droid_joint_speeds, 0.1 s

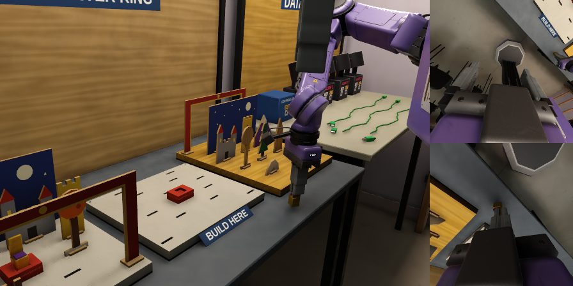R joints 112 50 37 133 58 64 37, 335 -194 881, 0 0 -100, -46 89 0, 4. L joints 151 56 62 119 88 120 -164, 369 210 1241, 0 0 -100, 0 -100 0, 94. Torso joints 819. Base. Camera 395 660 1283, 17 -93 -33, -98 -19 4

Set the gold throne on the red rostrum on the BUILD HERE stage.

[0.07, 0.10, 0.16, -0.08, 0.14, 0.09, 0.30, 1.00, 0.00, -0.01, 0.00, -0.01, 0.00, 0.00, 0.00, 0.00, 0.000, 0.000, 0.000, 0.00]
